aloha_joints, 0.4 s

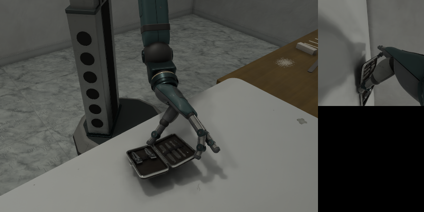R joints 72 94 58 -39 -47, 278 -709 26, -24 -69 -68, 79 -54 27, 96, tips 13 -8 124, 28 146 94, 4 123 117. Torso joints 807. Camera 275 -1113 451, -5 79 -61, 100 8 3
[1.253, 1.634, 1.010, -0.680, -0.820, 1.00, 0.013, -0.008, 0.124, 0.028, 0.146, 0.094, 0.004, 0.123, 0.117, 0.807]

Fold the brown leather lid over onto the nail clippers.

[1.253, 1.622, 0.997, -0.603, -0.828, 1.00, 0.014, -0.005, 0.125, 0.028, 0.147, 0.093, 0.004, 0.120, 0.117, 0.807]
